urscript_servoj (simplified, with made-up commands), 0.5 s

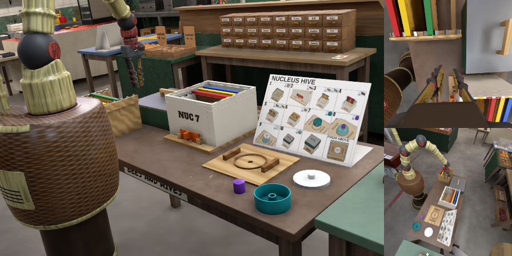R joints -12 19 34 87 -1 39 -63, 597 113 261, 0 -1 -100, 97 -26 0, 24. Torso joints 310. Base. Camera -771 -1105 676, 77 54 -35, 53 -84 -12
servoj([-0.2008, 0.3318, 0.5950, 1.5228, -0.0179, 0.6882, -1.0952])
rq_move(209)
set_torso([0.310])
set_base([0.000, 0.000, 0.0000])

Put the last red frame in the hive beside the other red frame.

servoj([-0.4209, 0.3441, 0.6104, 1.5277, -0.0042, 0.6581, -0.8862])
